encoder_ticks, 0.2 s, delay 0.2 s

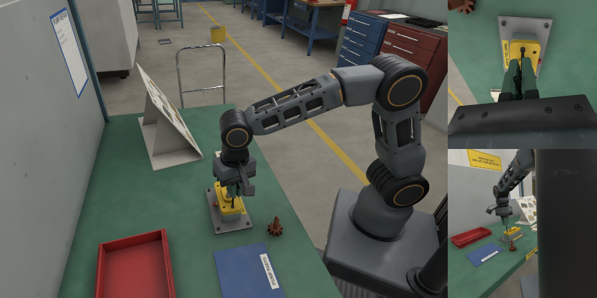R joints -31 16 96 0 67 -111, 444 231 131, 0 0 -100, 61 79 0, 4. Torso joints 381. Base. Camera 241 696 633, 36 -72 -59, -90 -44 -1
1695,2234,3143,2048,2813,784,4,381,0,0,2048

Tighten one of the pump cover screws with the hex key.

1696,2235,3160,2046,2791,513,0,381,0,0,2048
